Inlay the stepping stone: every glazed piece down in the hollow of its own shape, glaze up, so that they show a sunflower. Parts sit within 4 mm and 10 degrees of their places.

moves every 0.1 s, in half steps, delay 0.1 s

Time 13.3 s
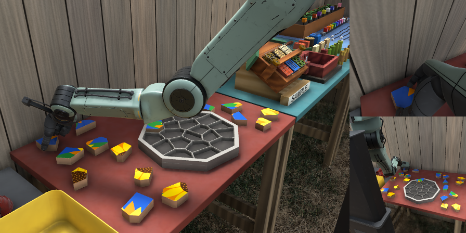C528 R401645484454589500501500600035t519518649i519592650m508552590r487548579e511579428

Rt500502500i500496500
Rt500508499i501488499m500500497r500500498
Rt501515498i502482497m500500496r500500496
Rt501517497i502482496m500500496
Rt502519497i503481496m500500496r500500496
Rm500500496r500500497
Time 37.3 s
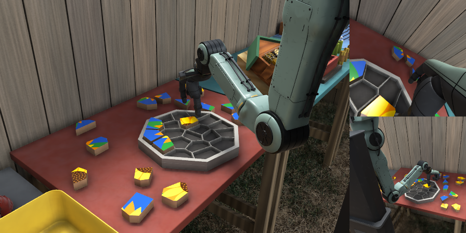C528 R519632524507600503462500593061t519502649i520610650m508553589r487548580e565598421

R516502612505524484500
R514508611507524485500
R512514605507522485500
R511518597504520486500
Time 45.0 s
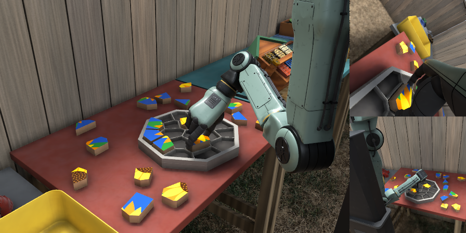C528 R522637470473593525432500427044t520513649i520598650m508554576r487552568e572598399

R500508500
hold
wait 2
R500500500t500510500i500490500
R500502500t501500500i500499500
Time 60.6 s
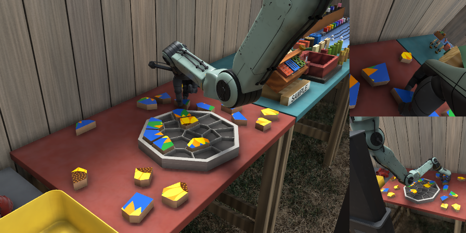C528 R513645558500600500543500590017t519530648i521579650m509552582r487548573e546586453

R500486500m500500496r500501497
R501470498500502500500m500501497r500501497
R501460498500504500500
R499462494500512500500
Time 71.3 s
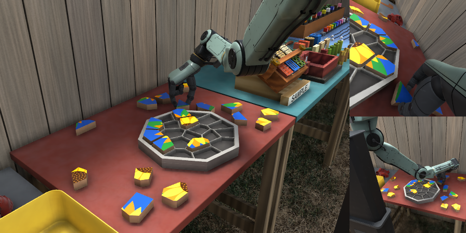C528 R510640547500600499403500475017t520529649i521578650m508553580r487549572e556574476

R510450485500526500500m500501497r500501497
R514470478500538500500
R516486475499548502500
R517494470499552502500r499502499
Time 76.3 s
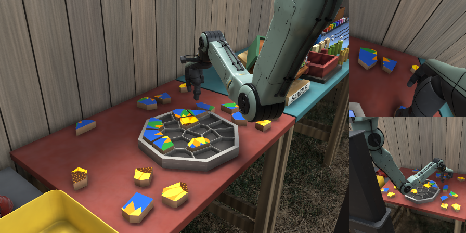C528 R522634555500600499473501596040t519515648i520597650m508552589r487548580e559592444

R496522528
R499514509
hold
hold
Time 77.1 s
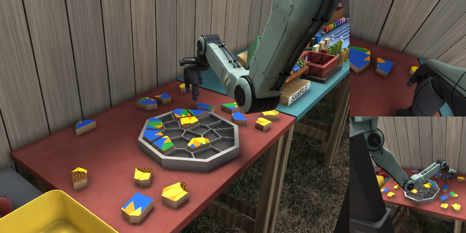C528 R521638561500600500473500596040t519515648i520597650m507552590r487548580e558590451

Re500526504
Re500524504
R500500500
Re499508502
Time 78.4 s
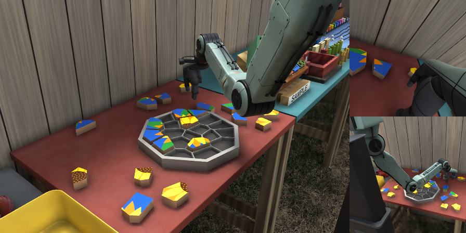C528 R520638567500600500472500596040t519515648i520597650m507552590r487548580e556594458

R490498586500496500500
R492498580
R493500567503498499500
R493504555
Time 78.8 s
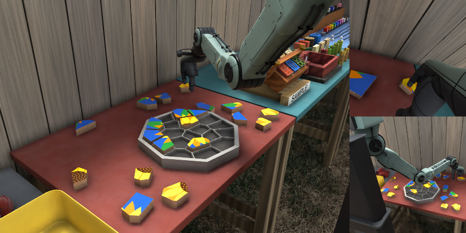C528 R518638586500600498470501595040t519515648i520597650m507552590r487548580e553581476

R493508552
R495506544
R497502531502498501500
R499500516
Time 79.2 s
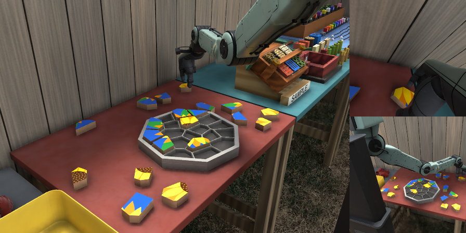C528 R517639597500600499469501595040t519515648i520597650m507552590r487548580e551568488

hold
hold
R500500500
hold
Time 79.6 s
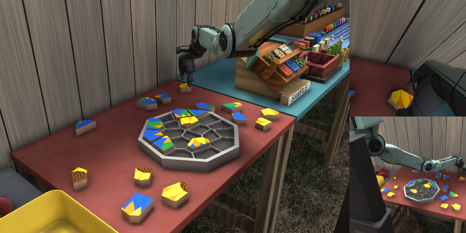C528 R517639599500600499469500595040t519515648i520597650m507552590r487548580e551565490

hold
R500510500501502498500t500504500i500497500
R500522500t500505500i500495500
R499526502500502500500t500505500i500495500
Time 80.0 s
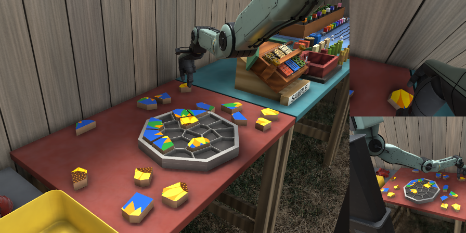C528 R517641599500600500469500595038t519517648i520595650m507552590r487548580e550565490

R499522502t500504500i500495500
R500514500t500504500i500495500
R500504500i499495500
Rt500503500i499495500
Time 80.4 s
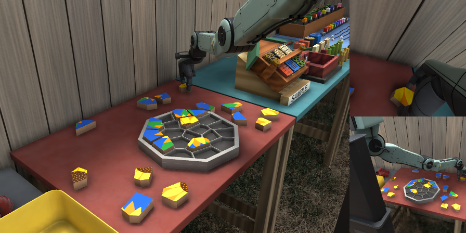C528 R517645600500600500470500595029t519522648i520589650m507552590r487548580e550562492

Rt500503500i500495500
Rt500504500i500494500
Ri501494500
Rt501505500i501494499m500500499r500500499
Rt501512498i502488497m501500496r500500496
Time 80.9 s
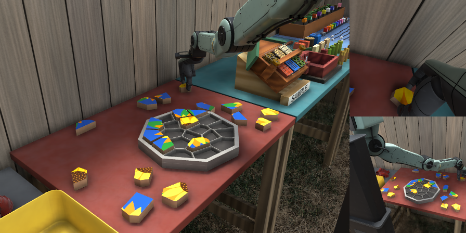C528 R517644600500600500470500595025t519525649i520585651m507552589r487548580e550562492

Rt501518496i502482495
Ri502483496m500500496r500500496
Rt501519496i502482496m500500496r500500497
R500498500t502518496m500500496r500500497
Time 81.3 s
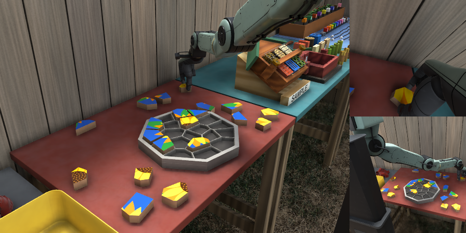C528 R517645600500600500470500595023t519526648i520584650m508552585r487549576e550562492

R500494500m500500496r500500497
R500484500m500500496r500501497
R500470500
R500458496i503481495m500500497r500501497
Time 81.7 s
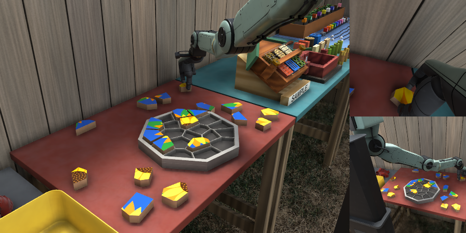C528 R517643599500600500470500595023t519526648i520584650m508552580r487549572e550563491

R500460481
R500472462m500501498r500501497
R503484447
R503490440500500500500
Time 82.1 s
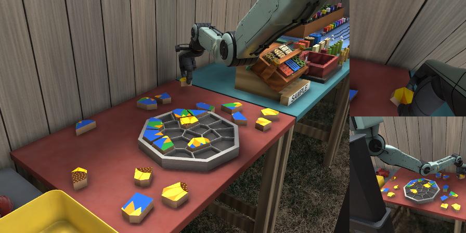C528 R517635595500600500470500595023t519526648i520584650m508553577r487550569e551572485

R501492435
R501494425
R504498412
R505498403
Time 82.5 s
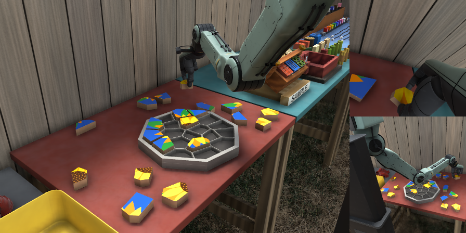C528 R517633581500600501470499595023t519526648i520584650m508553576r487551567e553585470

R503494398
R503488398498500499500
R503484407
R501482427
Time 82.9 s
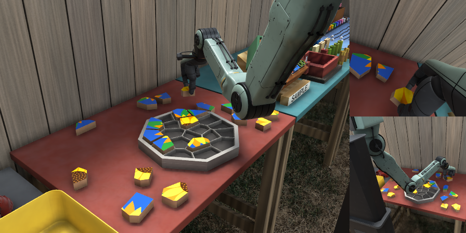C528 R518632559500600501470499596023t519526648i520584650m508553576r487551567e557597451

R502488456
R501496479
hold
hold
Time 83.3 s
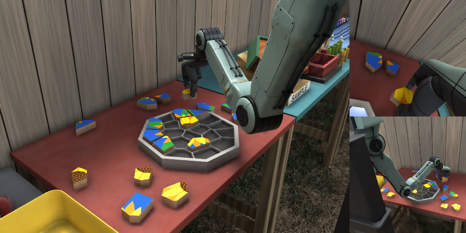C528 R519629548500600501470499596023t519526648i520584650m508553576r487551567e558600443

hold
hold
B497500500
B487500500
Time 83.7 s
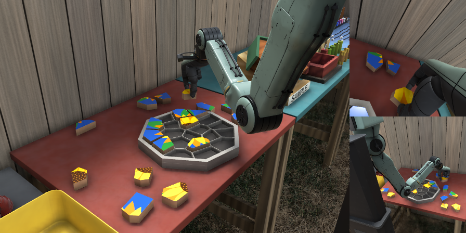C528 R519629548501600500470500595023t519526648i520584650m508553576r487551567e558600443

B474500500
B466500500
B466500500
B475500500
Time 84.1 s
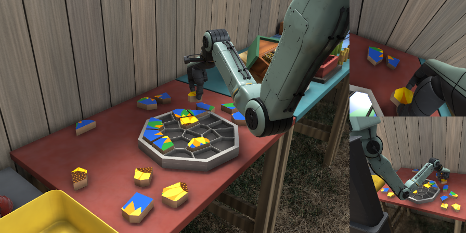C528 R526629542501600500470500595023t519526648i520584650m508553576r487551567e566600437

hold
hold
hold
hold
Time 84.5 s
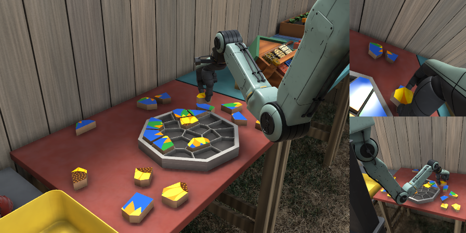C528 R532629538500600501470500595023t519526648i520584650m508553576r487551567e571600433

hold
hold
hold
hold
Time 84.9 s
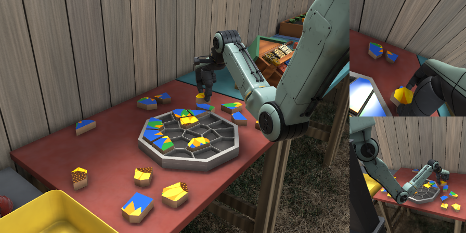C528 R532629537500600500470500595023t519526648i520584650m508553576r487551567e571600433

hold
hold
R502498489500498500500
R501498477500494500500
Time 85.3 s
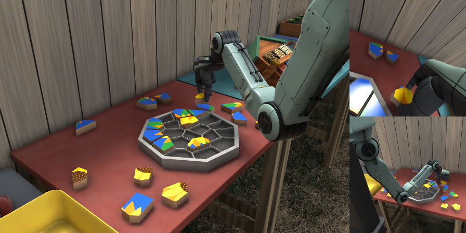C528 R531629538501600500470500595023t519526648i520584650m508553576r487551567e571600433

R502496449500486500500
R504492419500478500500
R507492393500472500500
R506494378499468502500
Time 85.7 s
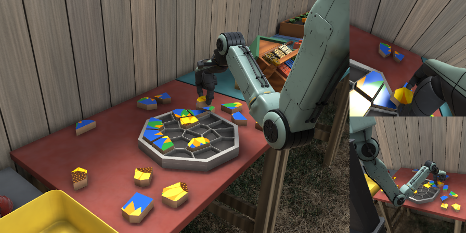C528 R532628527501600501461500592023t519526648i520584650m508553576r487551567e574603425

R506500376497468501500
R505504380497468501500
R504510389497470501500
R504512405497474501500
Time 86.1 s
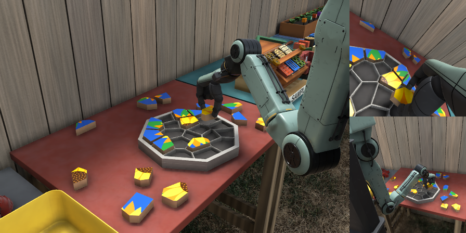C528 R533628500500600501440499580023t519526648i520584650m508553576r487551567e581606404

R502508437497482501500
R502504468
R500502488498496499500
hold
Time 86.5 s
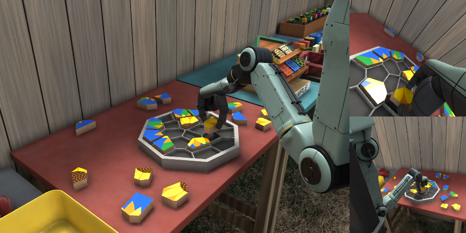C528 R534630485500600501430499571023t520526648i520584650m508553576r487551567e585606393

hold
hold
R499506502499500502500
R498514503
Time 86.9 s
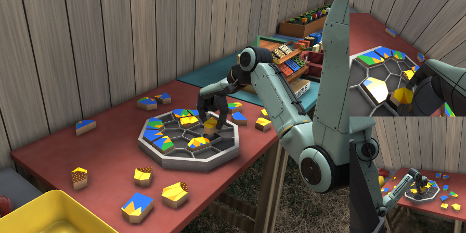C528 R533630485500600500429500571023t520526648i520584650m508553576r487551567e585606393

R499520502
R500522500
R500518500
R500516500
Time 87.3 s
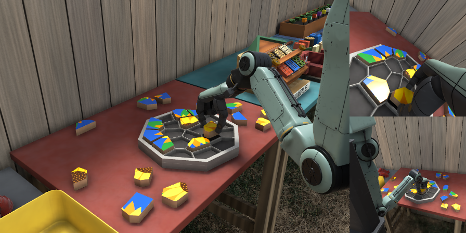C528 R533634486499600500429500571023t520526648i520584650m508553576r487551567e585606392

R500514500
R500512500
R501510498
R501506498
